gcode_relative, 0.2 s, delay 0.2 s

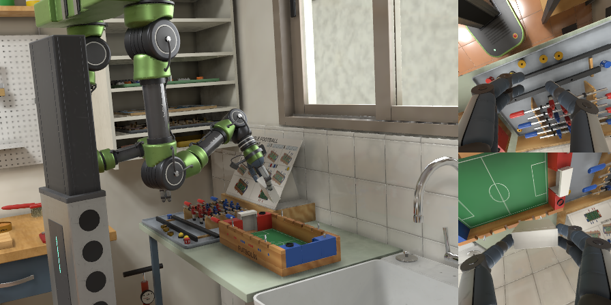R 488 -195 242, 47 13 -87, 24 93 27, 64, tips 0 -40 145, 12 41 146, -12 41 146. L 349 243 156, 0 0 -100, 58 82 0, 33, tips 0 26 145, 12 -24 147, -12 -24 146. Base. Camera -653 -1521 589, 60 79 -13, 79 -61 -7

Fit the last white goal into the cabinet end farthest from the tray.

T1 G91 G1 X-1.9 Y-11.9 Z-0.1 A6.2 B-2.3 C-11.4 S49.2
T2 G91 G1 X0.0 Y0.0 Z0.0 A0.0 B0.0 C0.0 S33.3
